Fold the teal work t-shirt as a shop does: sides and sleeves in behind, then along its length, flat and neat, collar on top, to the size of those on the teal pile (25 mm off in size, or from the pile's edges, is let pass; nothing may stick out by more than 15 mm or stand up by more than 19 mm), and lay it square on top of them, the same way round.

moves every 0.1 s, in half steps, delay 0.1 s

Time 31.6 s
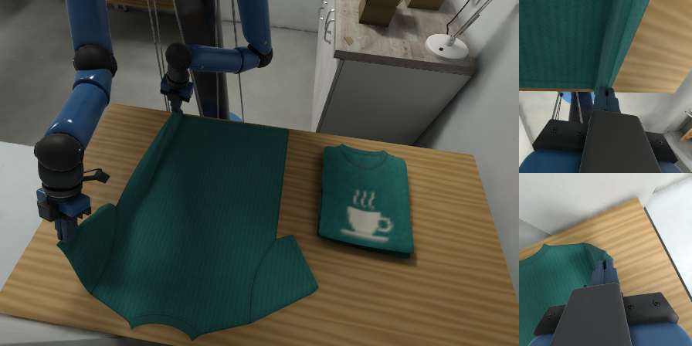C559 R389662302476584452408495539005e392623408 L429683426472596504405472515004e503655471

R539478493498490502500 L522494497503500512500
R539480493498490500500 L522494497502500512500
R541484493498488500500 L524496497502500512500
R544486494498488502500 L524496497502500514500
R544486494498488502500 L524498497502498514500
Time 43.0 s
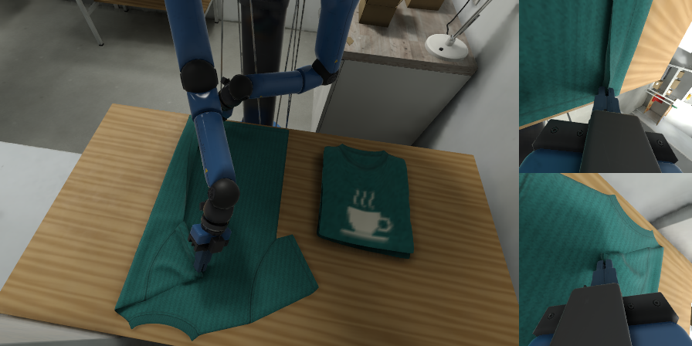C559 R463692291470574440424443469003e461626400 L451693423436576510424436511004e560657451

hold
hold
hold
R498500500500498500510 L500500500500500500510
R498500500500498500508 L500500500500500500507
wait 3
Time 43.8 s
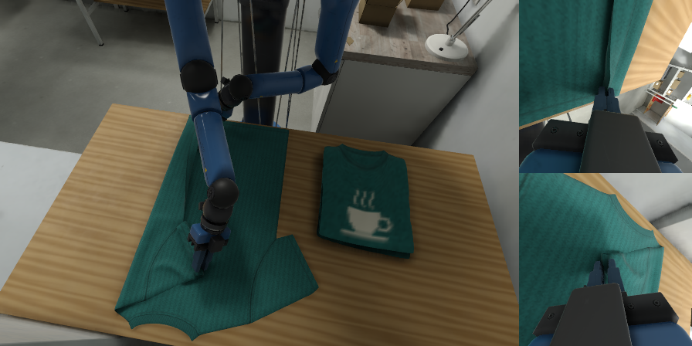C559 R463692291470574439424443468013e461626401 L451693423436577510424436511004e560657451

hold
hold
hold
R500498498500500500507 L498498500500500500507
R496496499 L496496501
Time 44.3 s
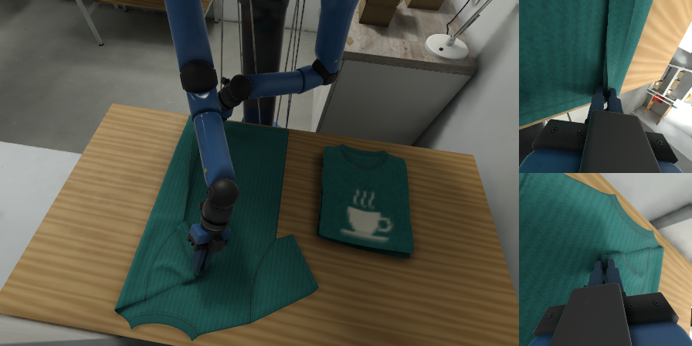C559 R463692291470574439424443468011e461626401 L451693423436576510424436511011e560657451

R494496499500502500514 L494494501500500500514
R494496499 L494494503
R494494497500500500519 L494494503500500500508
R494496497 L494494501
R494496499 L494496501
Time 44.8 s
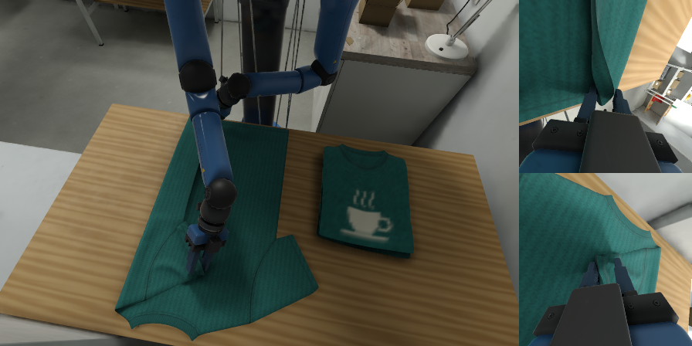C559 R461691290470574440424443468032e461626400 L449691423436577510424436511031e559657450

R496494499 L494496501
R496496499 L494496501
hold
hold
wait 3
R504500501501500496500 L504500499499500496500
